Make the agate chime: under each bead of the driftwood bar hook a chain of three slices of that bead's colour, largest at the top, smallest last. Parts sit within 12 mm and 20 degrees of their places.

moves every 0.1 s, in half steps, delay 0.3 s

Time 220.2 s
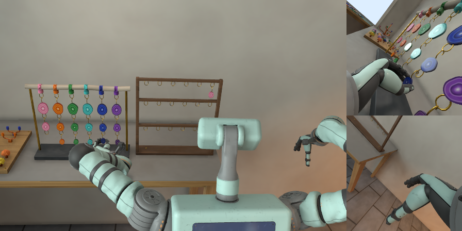C528 R631669506500600500492500600081t513490603i518589604m503590605e662633415 L428704571492500600600500508017t513477605i519448606m503448605e431661478

L502508499
L501506497
hold
hold
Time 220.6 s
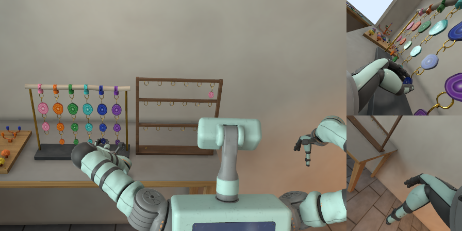C528 R631669506500600500492500600081t513490603i518589604m503590605e662633415 L428706572492500600600500508017t513477605i519448606m503448605e432662480

hold
hold
Le497510499
Le486528489
Le480538483
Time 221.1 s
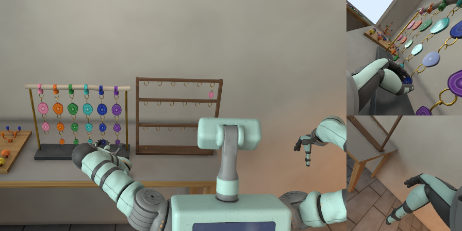C528 R631669506500600500492500600081t513490603i518589604m503590605e662633415 L428707572492500600600500508017t513477605i519448606m503448605e432662480

L499498498e480544481
Le481546480
Le484546481
Le487546482
